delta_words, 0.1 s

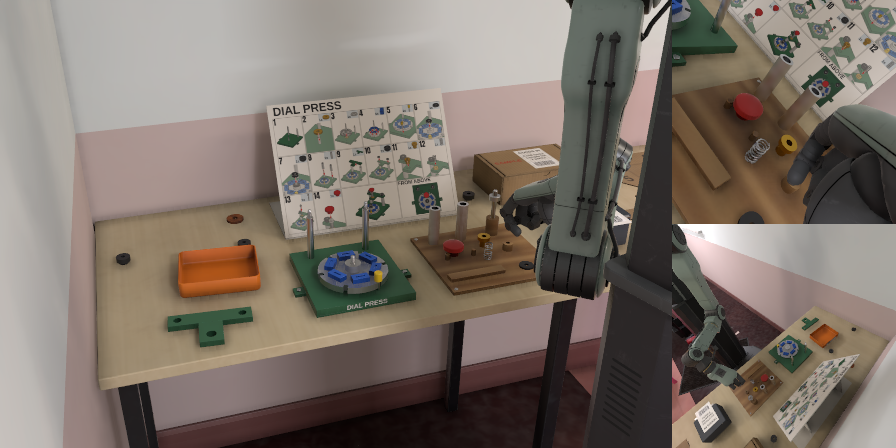R 383 744 1309, -1 100 0, -62 -1 79, 25, tips 22 25 129, 22 87 130, 8 52 90, -13 48 80. Base. Camera 1588, -1 47 88, 100 1 0

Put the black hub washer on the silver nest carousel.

R right 1 down 2 near 1 ccw 1 tipright 1 open 1t500499500i500500500m500500499r500499499 B500500500
